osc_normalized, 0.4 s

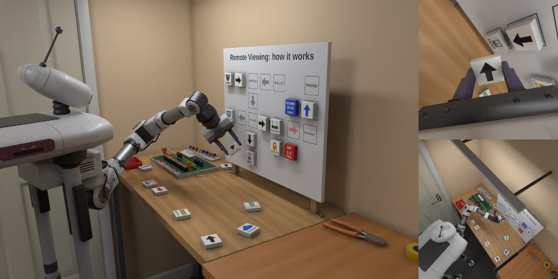R 678 -294 181, 53 -29 -80, 58 -57 58, 49. Base. Camera -317 -1136 523, 70 68 -23, 69 -72 -3

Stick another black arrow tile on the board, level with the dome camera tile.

[-0.010, -0.140, 0.427, -0.237, -0.340, 0.131, 0.29, 0.000, 0.000, 0.000]
